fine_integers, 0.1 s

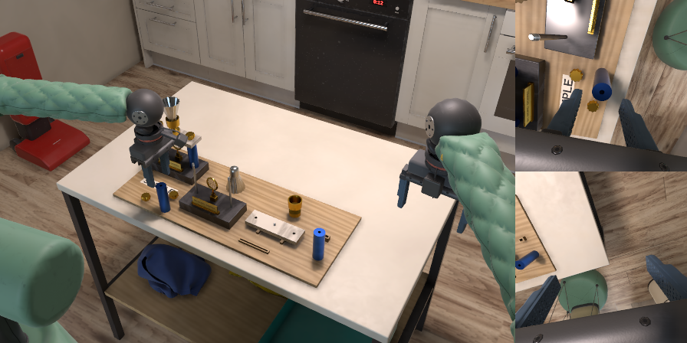R 719 -366 273, 0 0 -100, 0 -100 0, 110. L 606 293 127, 0 0 -100, -100 -8 0, 48. Camera -62 -562 1013, 60 48 -64, 60 -80 -3
71884,-36554,27349,31404,1,-39,11000,60590,29303,12651,-23073,21321,-10,4839

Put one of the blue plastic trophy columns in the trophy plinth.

71870,-36557,27355,31399,-9,-32,11000,60628,29249,12240,-23066,21334,-16,4839
